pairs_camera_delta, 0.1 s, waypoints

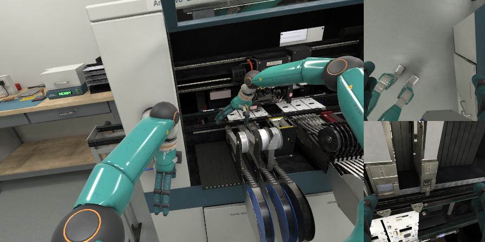R 237 -1 967, -19 69 70, -98 -6 -20, 126, tips 0 -74 146, 12 74 147, -12 74 147. L -41 203 603, 1 92 40, 18 -39 90, 126, tips 0 75 146, 12 -74 147, -12 -74 147. Camera 574, -14 -87 -48

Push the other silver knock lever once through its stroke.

R: position x=-1 y=-24 z=-18 rotation rx=-0.9 ry=-1.4 rz=+1.4 thumb thumb_x=+0 thumb_y=+0 thumb_z=+1 | L: position x=+0 y=+0 z=+1 rotation rx=+0.5 ry=+0.2 rz=-0.5 thumb thumb_x=+0 thumb_y=-1 thumb_z=+0
